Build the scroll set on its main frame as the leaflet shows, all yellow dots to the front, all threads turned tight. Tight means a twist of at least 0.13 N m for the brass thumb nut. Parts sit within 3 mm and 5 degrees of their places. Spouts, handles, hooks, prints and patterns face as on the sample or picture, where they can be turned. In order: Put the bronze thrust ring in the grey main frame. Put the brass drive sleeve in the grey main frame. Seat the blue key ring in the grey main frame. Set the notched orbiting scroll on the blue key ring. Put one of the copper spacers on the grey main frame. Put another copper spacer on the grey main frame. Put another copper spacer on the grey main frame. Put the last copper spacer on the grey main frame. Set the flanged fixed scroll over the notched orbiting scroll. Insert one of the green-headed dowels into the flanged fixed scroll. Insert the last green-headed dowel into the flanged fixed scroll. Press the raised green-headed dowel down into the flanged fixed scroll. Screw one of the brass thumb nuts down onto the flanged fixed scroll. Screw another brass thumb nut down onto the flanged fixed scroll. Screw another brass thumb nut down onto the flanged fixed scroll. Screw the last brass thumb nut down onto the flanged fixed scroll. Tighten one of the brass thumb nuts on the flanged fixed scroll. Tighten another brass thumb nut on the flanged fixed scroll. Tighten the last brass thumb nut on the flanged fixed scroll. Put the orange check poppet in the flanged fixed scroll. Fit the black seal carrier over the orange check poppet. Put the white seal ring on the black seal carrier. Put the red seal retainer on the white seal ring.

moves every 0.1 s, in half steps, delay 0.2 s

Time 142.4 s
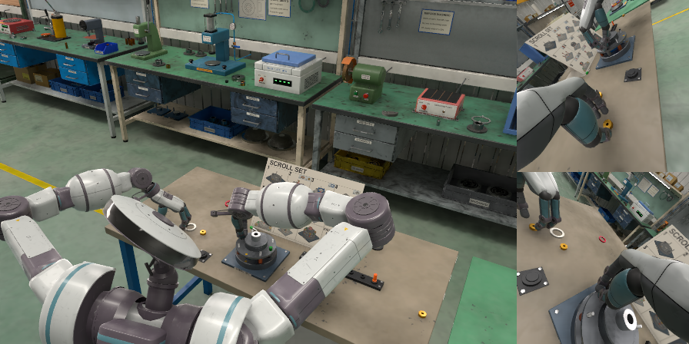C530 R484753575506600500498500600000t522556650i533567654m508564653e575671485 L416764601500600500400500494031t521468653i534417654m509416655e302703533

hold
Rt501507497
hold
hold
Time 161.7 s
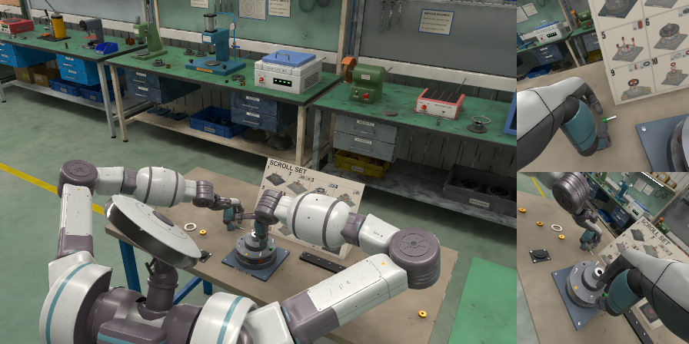C530 R503740550499600500498500600017t522539653i533576655m509577655e595674450 L479773612526596488462499408010t524464633i526420635m509446593e350685558

L501510498
L500504500
hold
hold
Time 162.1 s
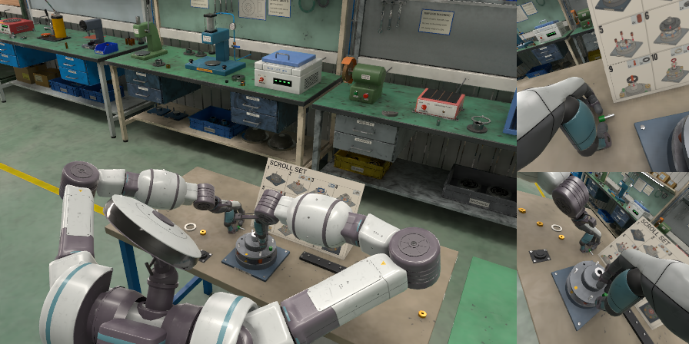C530 R503739550499600500498500600017t522539653i533576655m509577655e595674450 L479775612526596488462499408010t524464633i526420635m509446593e351686558

hold
Lt500497500i500503500
Lt500496500i500505500
hold
Lt500497500i501505500
Li501505500
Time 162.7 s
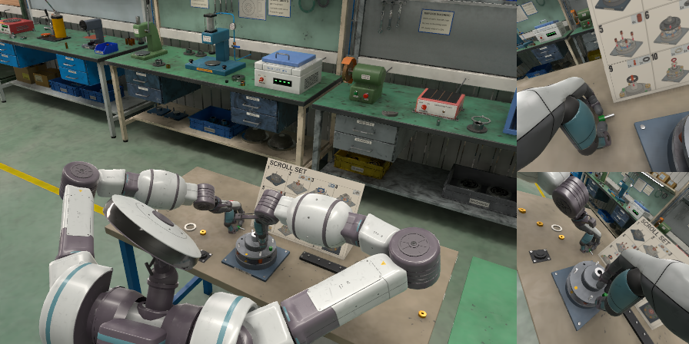C530 R503740550499600500498500600017t522539653i533576655m509577655e595674450 L479775612526596488462499408005t524460633i526424635m509446593e351686558

Lt500498500i501505500
Lt500497500i500505500
Lt500501500i499500500
Lt500499499i500501499m500500498
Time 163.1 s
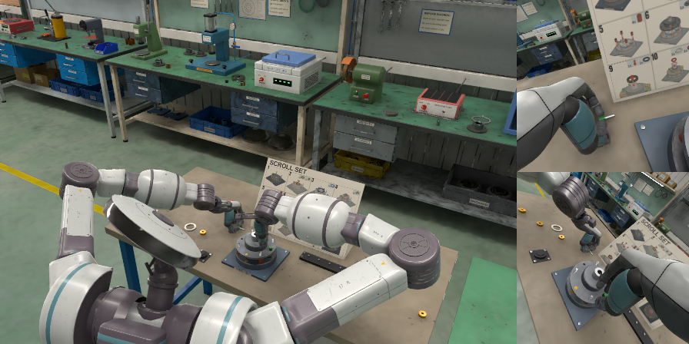C530 R503740550499600500498500600017t522539653i533576655m509577655e595674450 L479775612526596488462499408001t524458633i527429636m509446593e351686558

Lt500498498i500502498m500501496
Lt501496498i501504498
L500498500m500500496
L500492500m500500496
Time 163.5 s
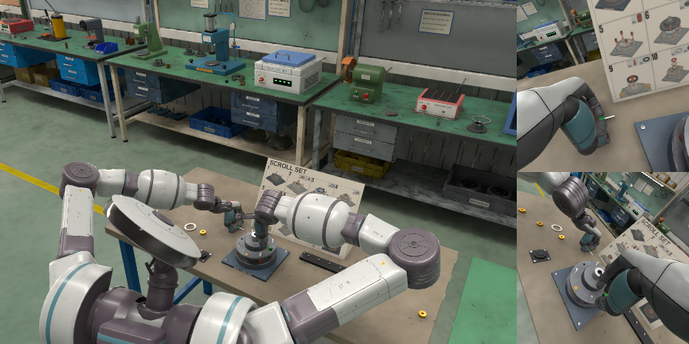C530 R503740550499600500498500600017t522539653i533576655m509577655e595674450 L479775612526596488462499408000t524458632i527430635m509447590e351686558

L500486500m500500496
L500484500m500500496e502484497
L500484500m500500496
L500482500
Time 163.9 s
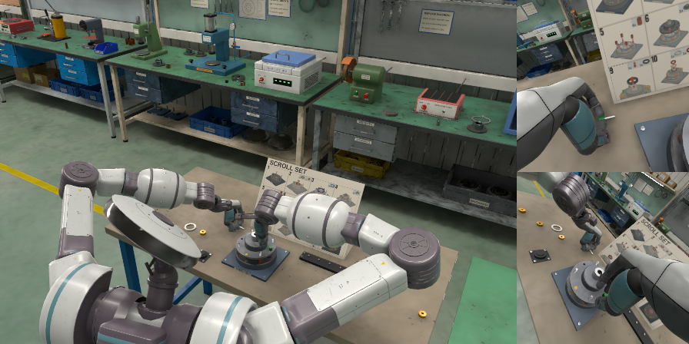C530 R503740550499600500498500600017t522539653i533576655m509577655e595674450 L479774612526596488462499407000t524458632i528430635m509446586e350686558

L500482500m500499497
L500486500
L500490500
L500494500
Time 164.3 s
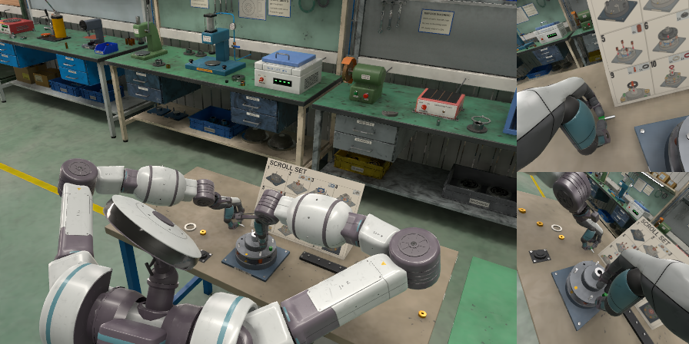C530 R503739550499600500498500600017t522539653i533576655m509577655e595674450 L479770612526596488462499408000t524458632i528430635m509445581e350683557

hold
hold
L500494500
L500488500502500501500
L499478497506504499500
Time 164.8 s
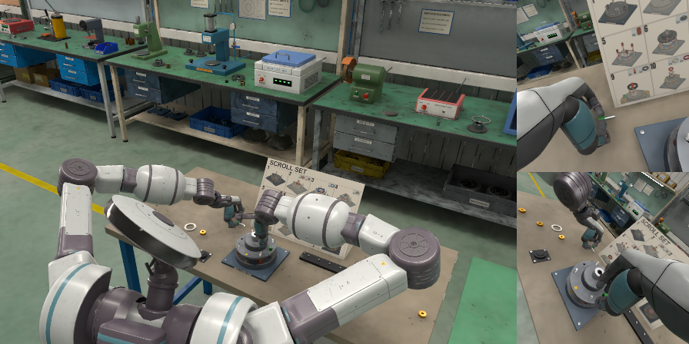C530 R503740550499600500498500600017t522539653i533576655m509577655e595674450 L479769612526596488462499408000t524458632i528430635m509445581e350682557

L499474494509508496500
L497472493516518493500
L496476491522524490500e462506489
L495484492522524490500e464510490
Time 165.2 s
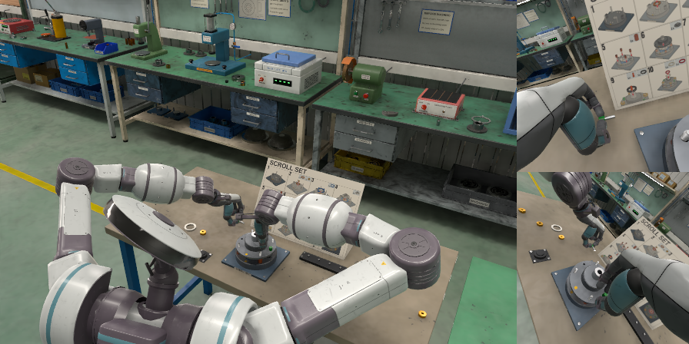C530 R504740550499600500497500600017t522539653i533576655m509577655e595674450 L479766612526596491460502409000t524458632i528430635m509445581e348682557

L495490492519520493500e472510492
L497492493517516496500e474510493
L497492493517516496500e480512495
L497492493517516496500e480514495
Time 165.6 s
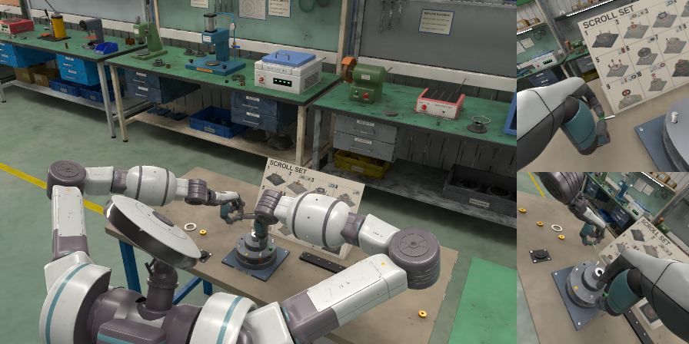C530 R503739550499600500497500600017t522539653i533576655m509577655e595674450 L478761610531595501445519418000t524458632i528430635m509445581e340683554

L497492493517516496500e480514495
L499490494517516496500e480514495
L499490494517516496500e480514495
L497494493517516496500e478514494
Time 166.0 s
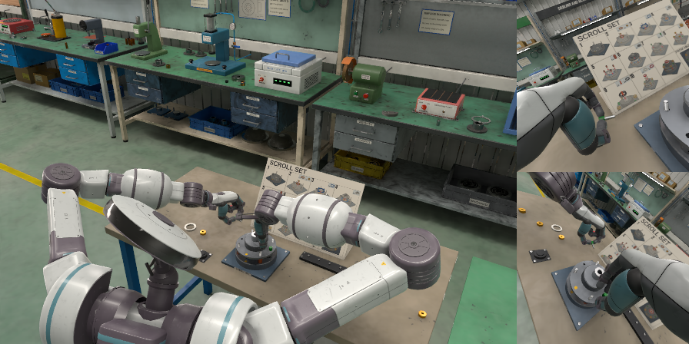C530 R503739550499600500497500600017t522539653i533576655m509577655e595674450 L478760609534594509437530428000t524458632i528430635m509445581e336686553

L497492493517516496500
L497494493518516497500
L496490495518516497500
L496492495517516499500
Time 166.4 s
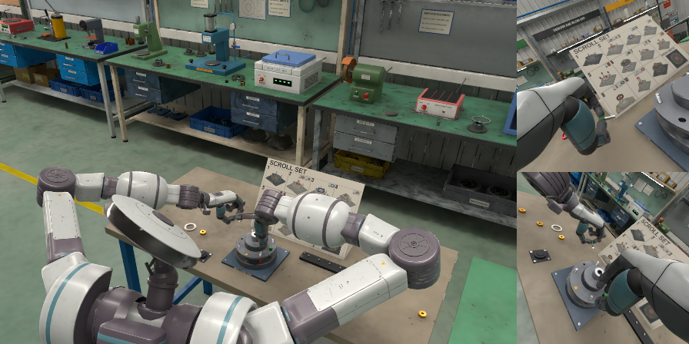C530 R503740550499600500497500600017t522539653i533576655m509577655e595674450 L478758608537591516430539440000t524458632i528430635m509445581e332689552

L497490493517516499500
L497492493517516499500
L497492493517514499500
L499492494519514500500
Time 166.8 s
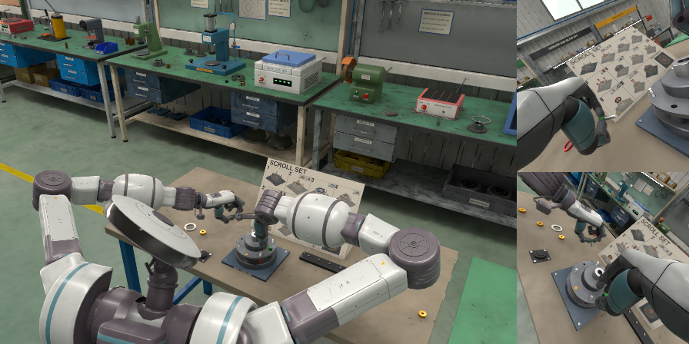C530 R503739550499600500497500600017t522539653i533576655m509577655e595674450 L477756608540589523425546452000t524458632i528430635m509445581e330690551

L499492494519514500500
L497492493519516500500
L496492495518514502500
L496492495518514502500
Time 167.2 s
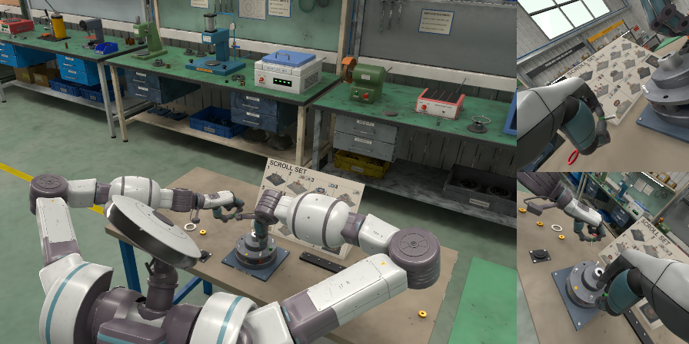C530 R503740550499600500497500600017t522539653i533576655m509577655e595674450 L477754607543585531421552468000t524458632i528430635m509445581e326694549

L499492494518514502500
L499492494518514502500
L499492494518514502500
L497492493520514503500
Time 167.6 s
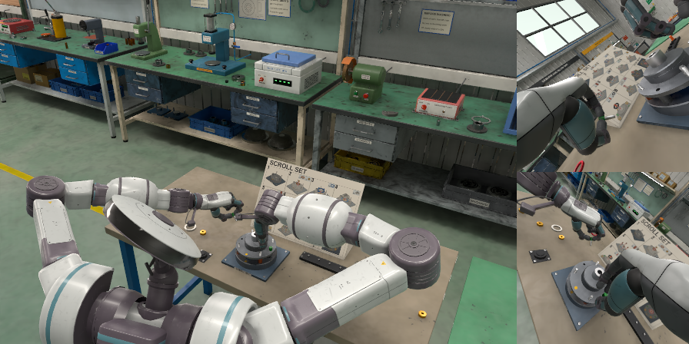C530 R503739550499600500497500600017t522539653i533576655m509577655e595674450 L476752606545581537417554483000t524458632i528430635m509445581e324694549

L497492493520514503500
L497492493520512503500
L497492493520512503500
L497492493520512503500
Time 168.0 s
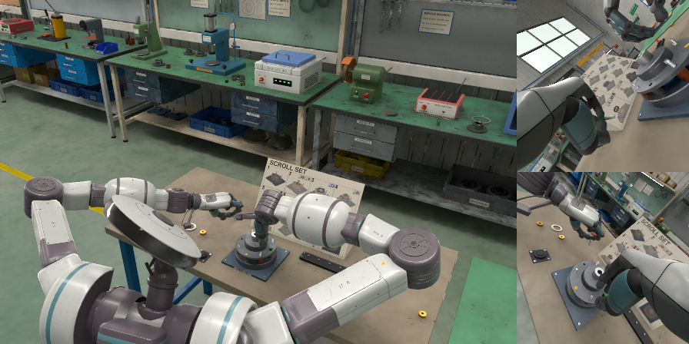C530 R503740550499600500497500600017t522539653i533576655m509577655e595674450 L476751605547577543416554497000t524458632i528430635m509445581e323694548

L499492494518514504500
L499492494520512505500
L499492494520512505500
L497494493520512505500
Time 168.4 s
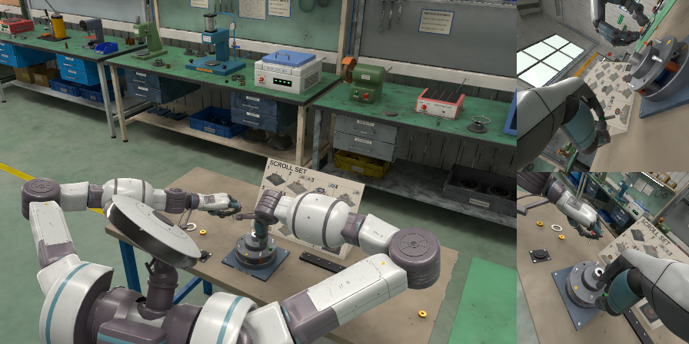C530 R503740550499600500497500600017t522539653i533576655m509577655e595674450 L476749604550572549415551511000t524458632i528430635m509445581e322695547

L496492495520512505500
L499492494520510505500
L499492494520510505500
L498492496520510505500
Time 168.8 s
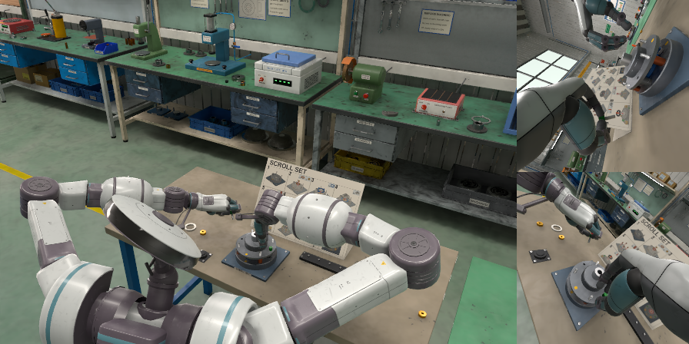C530 R503740550499600500497500600017t522539653i533576655m509577655e595674450 L475747603551566555415545526000t524458632i528430635m509445581e321693546

L496492495520510505500
L496494495519510507500
L497494493519510507500
L499492494519508507500
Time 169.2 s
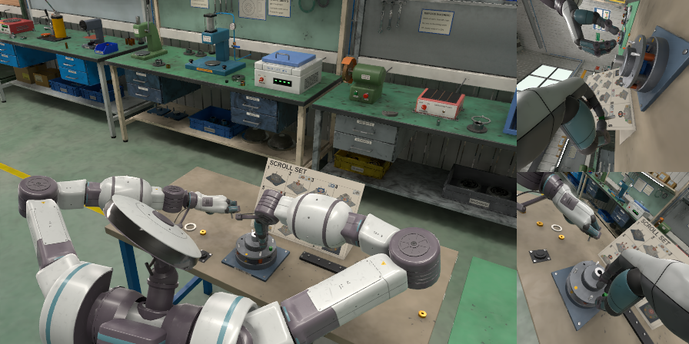C530 R503740550499600500498500600017t522539653i533576655m509577655e595674450 L475745602553559561415536539000t524458632i528430635m509445581e320691545

L499492494521508508500
L499492494521508508500
L497492493521510508500
L498492492524512510500
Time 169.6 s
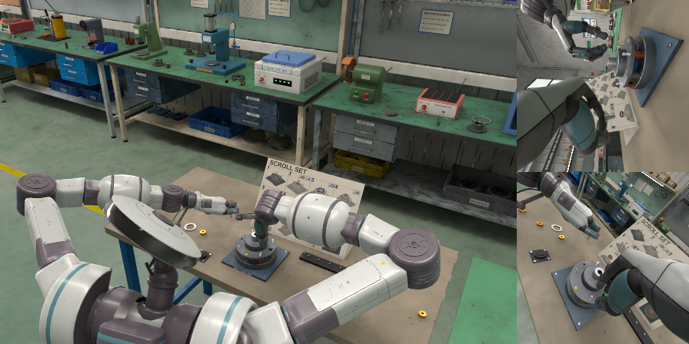C530 R503740550499600500498500600017t522539653i533576655m509577655e595674450 L474743601554553565416527547000t524458632i528430635m509445581e320689545

L498490487528516512500
L503492483519520514500
L507498481508524514500
L510502480497528512500
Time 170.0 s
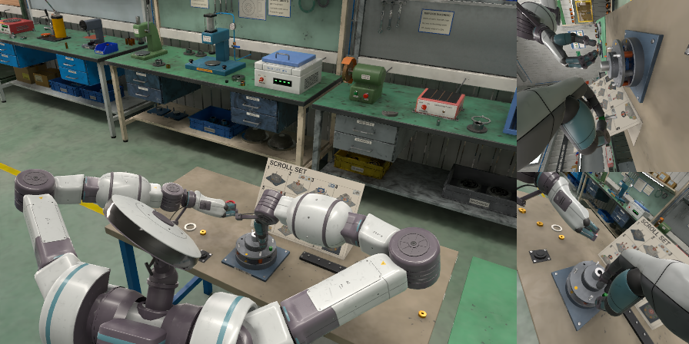C530 R503740550499600500497500600017t522539653i533576655m509577655e595674450 L474741599557545569420509560000t524458632i528430635m509445581e321682543

L511504478493530512500
L511504478491530511500e526488511
L511504478492532509500
L511508478494532506500e523518519
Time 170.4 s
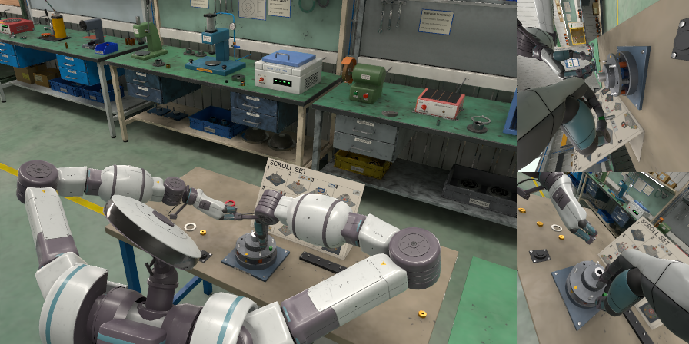C530 R503740550499600500498500600017t522539653i533576655m509577655e595674450 L476741594566550556433504574000t524458632i528430635m509445581e326676545

L511506478495532504500e523520519
L511508478495532504500
L514504478496534502500
L514506478497534498500
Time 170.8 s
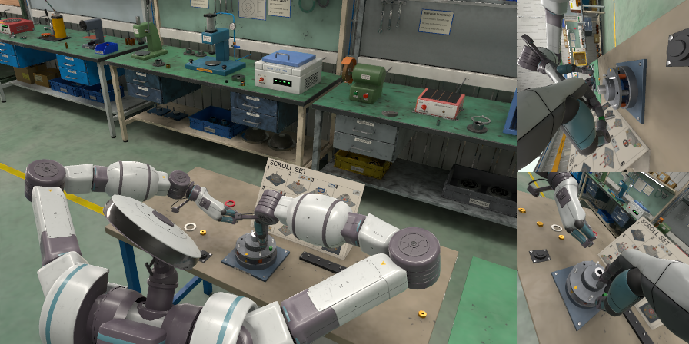C530 R503740550499600500498500600017t522539653i533576655m509577655e595674450 L479743589574555539451505587000t524458632i528430635m509445581e331679548

L514508478498532496500
L512508477499532494500
L514506478499532494500
L514508478498532492500
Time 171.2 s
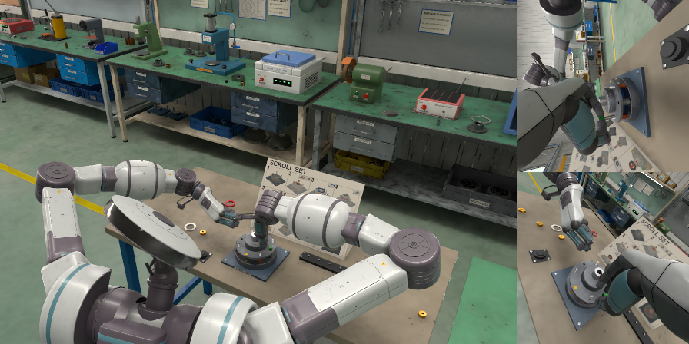C530 R503740550499600500498500600017t522539653i533576655m509577655e595674450 L482744583581555519473507596000t524458632i528430635m509445581e337684553

L514510478499532490500
L513510480500532488500e533528518
L513510480501530487500e534522516
L513512480501526487500
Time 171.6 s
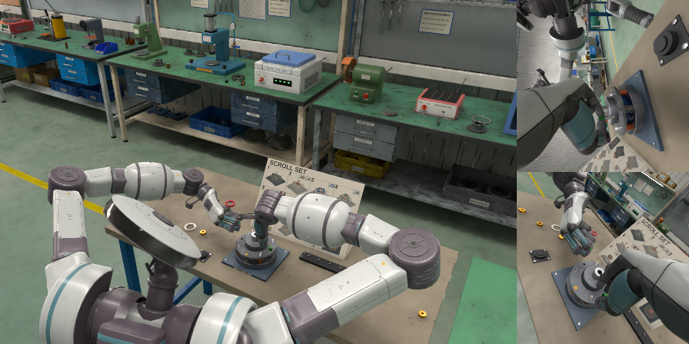C530 R503740550499600500498500600017t522539653i533576655m509577655e595674450 L485745578587550500496508600000t524458632i528430635m509445581e344690557

L509512485502520489500
L504508490
L501502498
L501500498500500500500
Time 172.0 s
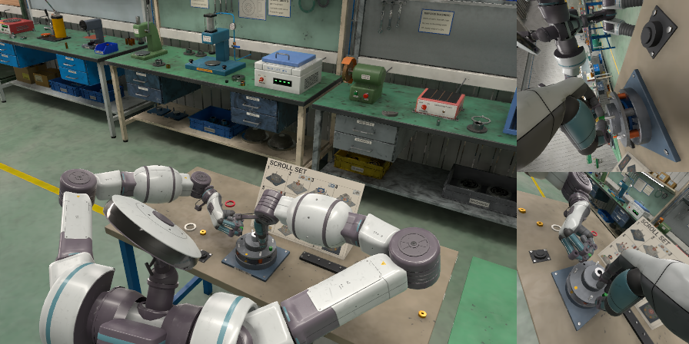C530 R503740550499600500498500600017t522539653i533576655m509577655e595674450 L487747574589543486513507599000t524458632i528430635m509445581e349694559

hold
L500500500
L500502500
L501504498501502498500
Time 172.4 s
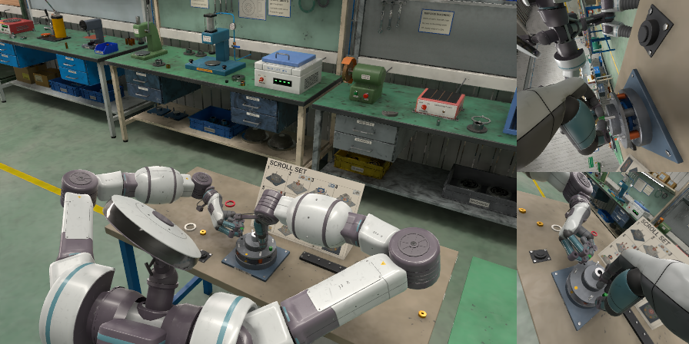C530 R503739549499600500497500600017t522539653i533576655m509577655e595674450 L487747574589542485513507599000t524458632i528430635m509445581e349694560

L501506498
hold
hold
hold
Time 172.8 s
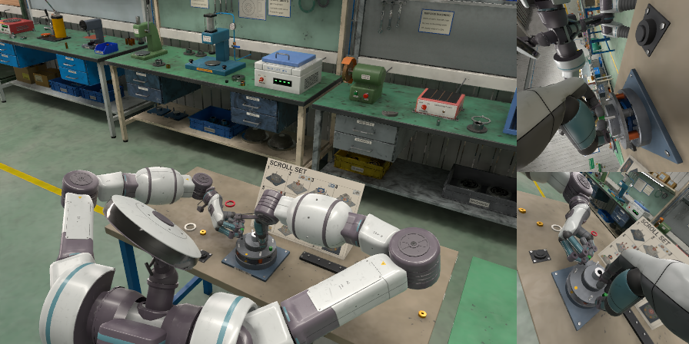C530 R503740550499600500498500600017t522539653i533576655m509577655e595674450 L487748573590542485514506599000t524458632i528430635m509445581e349695560

L498500499
L498502499498500499500
L498504499
L498508499498500499500
L500508500498500499500
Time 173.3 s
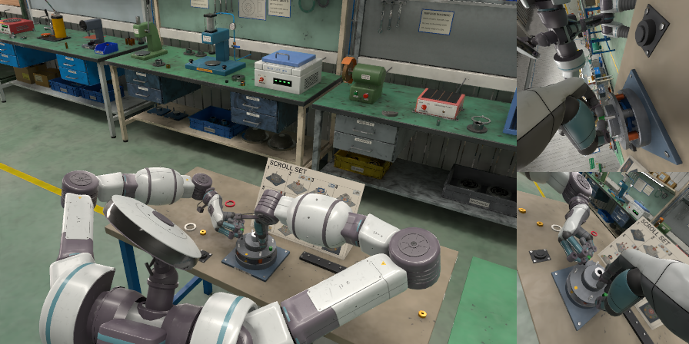C530 R503739549499600500498500600017t522539653i533576655m509577655e595674450 L487749573590541484514507599000t524458632i528430635m509445581e349695560

L500508500
L500508500
L498510499
L500512500
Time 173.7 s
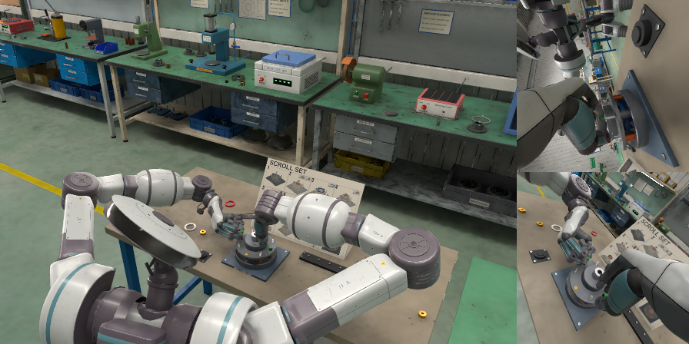C530 R503740550499600500498500600017t522539653i533576655m509577655e595674450 L487750573590541484514507599000t524458632i528430635m509445581e349697560

L500510500
L500510500
L500510500
L500508500
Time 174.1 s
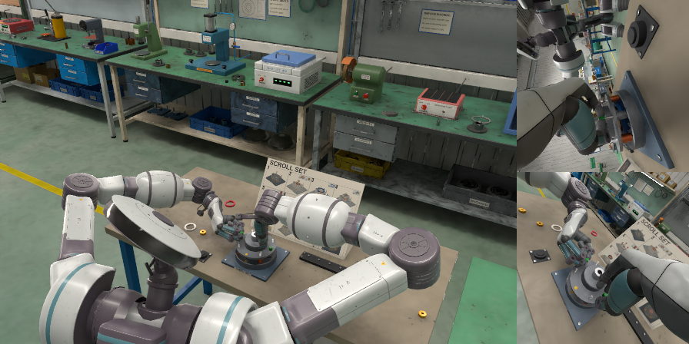C530 R503739550499600500498500600017t522539653i533576655m509577655e595674450 L487752573590541484514507599000t524458632i528430635m509445581e349698560

L500506500
hold
hold
hold
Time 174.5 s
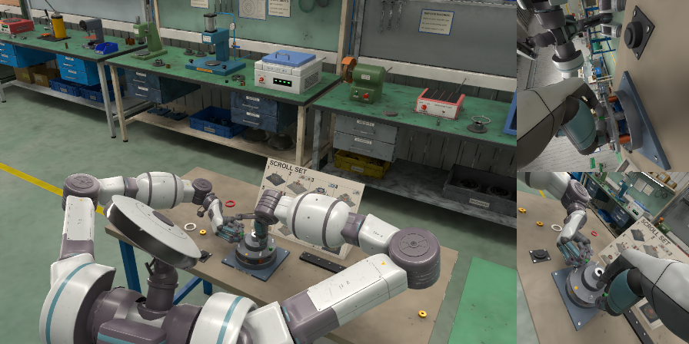C530 R503740550499600500498500600017t522539653i533576655m509577655e595674450 L487754573590541484514507599000t524458632i528430635m509445581e349699560

Lt500498500
Lt500499500i500501500
Lt500501500i500499500
hold
Lt500501500i500499500
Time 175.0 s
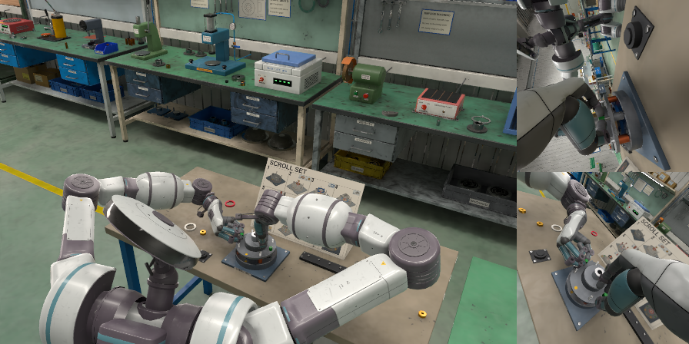C530 R503740550499600500498500600017t522539653i533576655m509577655e595674450 L487754573590541484514507599000t524458633i527430635m509445581e349699560

Lt500501500i500499500
Lt500504500i499497500
Lt500506500i499492500m500500504
Lm500500507
Lt500502501m500500508
L500500500t500499501i499496501m500500507
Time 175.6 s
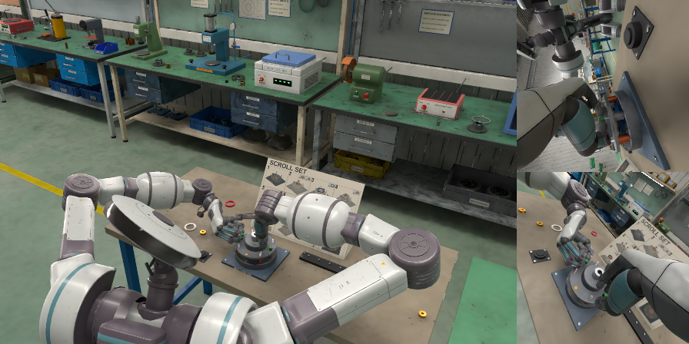C530 R503740550499600500498500600017t522539653i533576655m509577655e595674450 L487754573590541484514507599008t524463632i527424635m509445583e349699560

L497498501m500500505
L493494503i499497501
L488490509
L481486512
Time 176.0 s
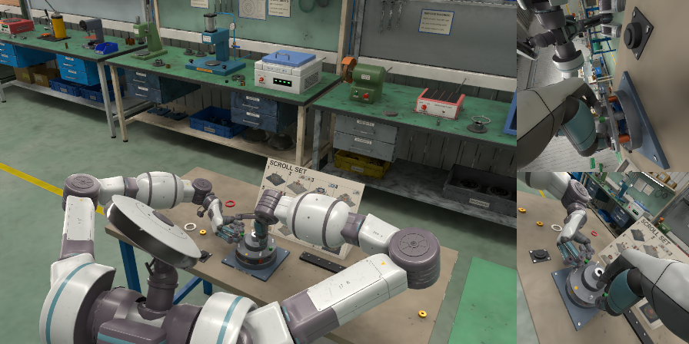C530 R503740550499600500498500600017t522539653i533576655m509577655e595674450 L486753573590541484514508599010t524464633i526420635m509446592e348699560

L476484516499494502500i500501500m500500501
L473486517499490506500e474480489
L473488517498482511500e464474485
L473490517499476513500e460470480
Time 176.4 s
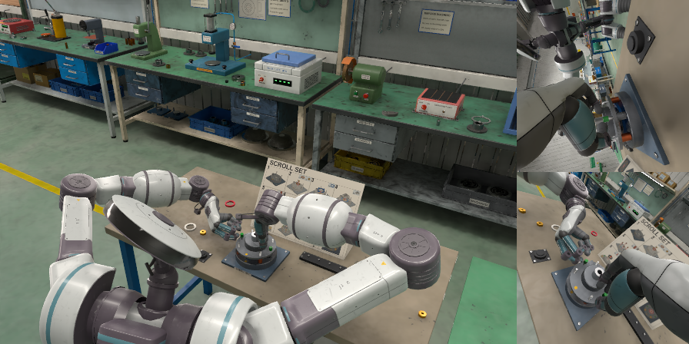C530 R503740550499600500498500600017t522539653i533576655m509577655e595674450 L483751576590541485513508599011t524463633i526419636m509446592e346698559

L472492518499470513500e452468475
L472494518500468512500
L471494520500468512500
R499498502 L471492520499468509500
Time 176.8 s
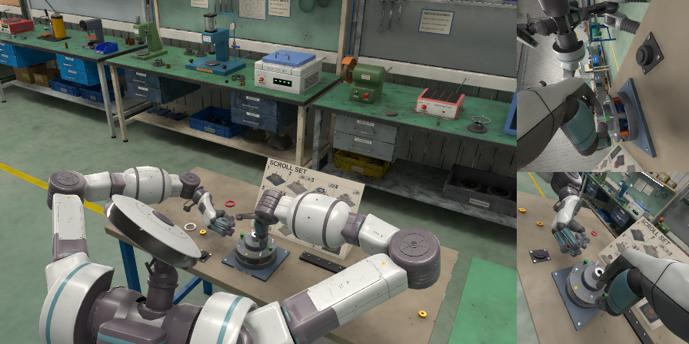C530 R503739550499600500497500600017t522539653i533576655m509577655e595674450 L478749580588548499496509600010t524463633i526420636m509446593e338692555

R496496507 L472494518500466507500
R491490515 L473496517501466506500
R478484536 L472494518502466504500
R464482558 L472496518503466502500
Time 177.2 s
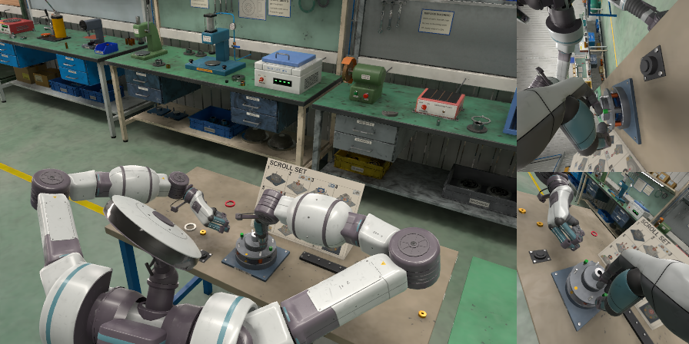C530 R503739550499600500498500600017t522539653i533576655m509577655e594673451 L471748585581554521470508595010t524463633i526420636m509446593e326687548

R453488577 L471496520503466499500
R447496587e451480592 L471498520504468498500
R444508588 L472496518506468494500e451514470
R447520583 L475496518507468493500
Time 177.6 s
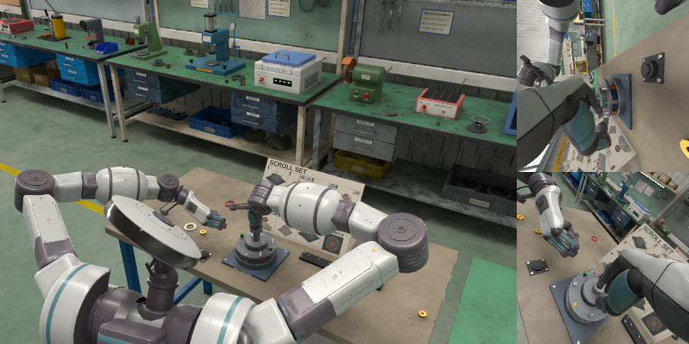C530 R497736560499600500497500600017t522539653i533576655m509577655e588669461 L466747589574555538451506587010t524463633i526420636m509446593e319685543

R459530567 L472498518507466493500
R472536546 L472498518506468490500
R488532523 L473498517506470490500
R498526508 L473500517501474491500
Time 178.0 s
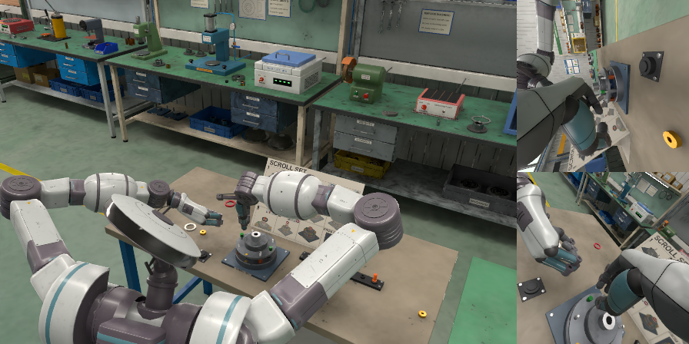C530 R485740578499600499497501600017t522539653i533576655m509577655e576667481 L459747595564549559430505571010t524463633i526420636m509446593e308688536

L470500514490478496500
R501504498 L466504510480482502500
L463506508471486506500
L461508506465488507500e502452485
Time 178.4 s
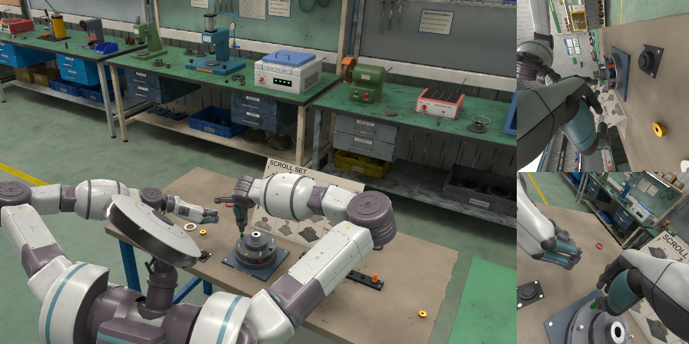C530 R484745580499600500497500600017t522539653i533576655m509577655e576668483 L453747598555549568419510558010t524463633i526420636m509446593e304687532

L460508508463488510500e506454487
L460510508462488512500e508460491
L461508509462486512500e510458492
L463510508462484512500e510464495
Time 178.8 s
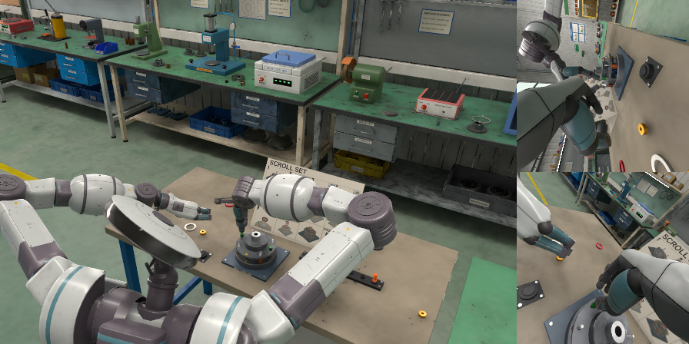C530 R484745579499600500497500600017t522539653i533576655m509577655e576669483 L444749599546566559414519547010t524463633i526420636m509446593e304678529

L463510508464484513500e510466495
L461510509466484514500e511474497
L461512509466484517500e510478499
L461510509466482517500e509484501
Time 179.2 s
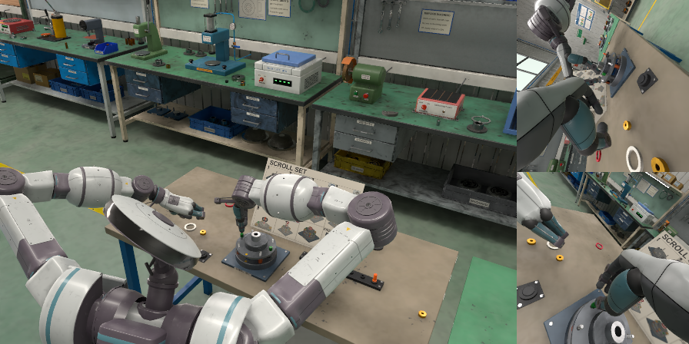C530 R484744579499600500497500600017t522539653i533576655m509577655e576669483 L437751599537581546409522534010t524463633i526420636m509446593e306674528

L461510509466482517500e510488504
L463512508466482517500e509494505
L461512509468480518500e509500508
L463512510470480519500e508504510
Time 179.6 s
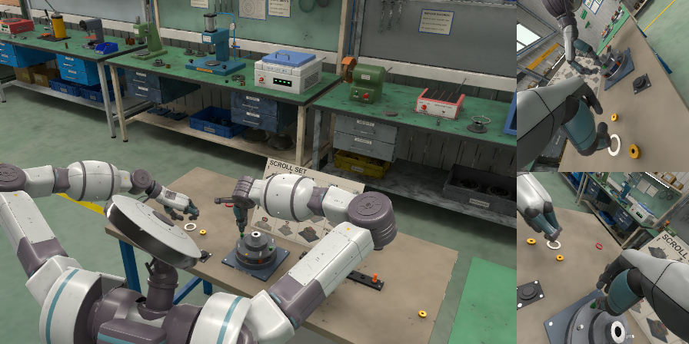C530 R484745579499600500497500600017t522539653i533576655m509577655e576669483 L428754600523593528403519518010t524463633i526420636m509446593e307671528

L464512509471482520500e512502512
L467510508474482519500e513502513
L474510505481486516500e511500509
L483506504487490511500e507502507
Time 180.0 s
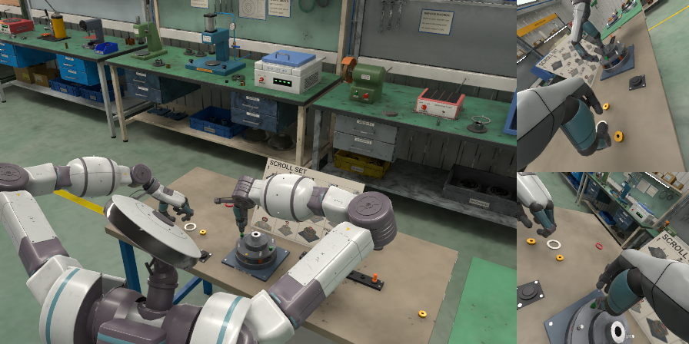C530 R484744579499600500497500600017t522539653i533576655m509577655e576669483 L420757601509599509400509502010t524463633i526420636m509446593e309672530

L492502502494496506500
hold
hold
hold
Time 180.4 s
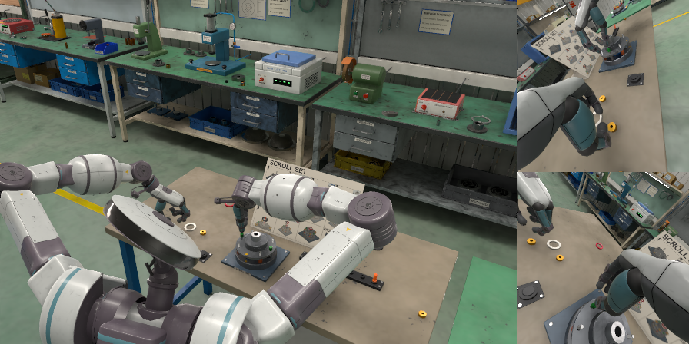C530 R484745579499600500497500600017t522539653i533576655m509577655e576669483 L416758602500600499400500493010t524463633i526420636m509446593e310672531

R500504500
R500508500
R500514500
R500516500
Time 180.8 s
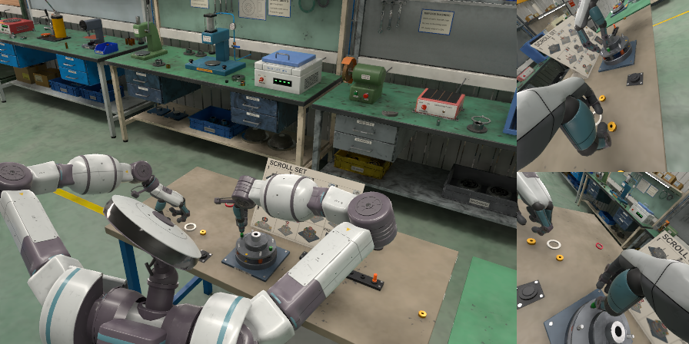C530 R484745579499600500497500600017t522539653i533576655m509577655e576669483 L416758602500600499400500494010t524463633i526420636m509446593e310672531

R500520500
R500520500
R502522501e504516505
R503522502
